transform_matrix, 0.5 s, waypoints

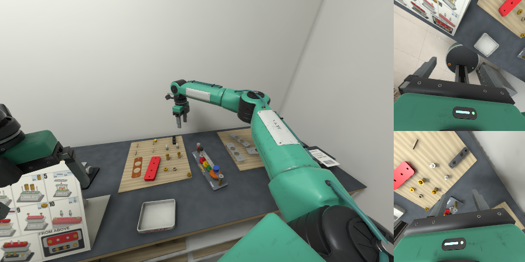R 755 -336 170, -1 0 -100, 59 -81 0, 63. L 412 122 317, 0 0 -100, 0 -100 0, 110. Base. Head -32 33. Camera 134 -49 561, 71 -44 -55, -53 -85 0
right matrix: 0.809 0.588 -0.008 0.755 0.588 -0.809 -0.004 -0.336 -0.009 -0.002 -1.000 0.170; gripper: 0.063
left matrix: 1.000 0.000 -0.003 0.412 0.000 -1.000 0.002 0.122 -0.003 -0.002 -1.000 0.317; gripper: 0.110
base: 0.000 0.000 0.000
head: -0.560 0.576

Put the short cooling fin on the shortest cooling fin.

right matrix: 0.809 0.587 -0.011 0.754 0.588 -0.809 0.003 -0.336 -0.007 -0.009 -1.000 0.171
left matrix: 1.000 0.000 0.000 0.412 0.000 -1.000 0.001 0.122 0.000 -0.001 -1.000 0.317
base: -0.029 -0.071 -0.256
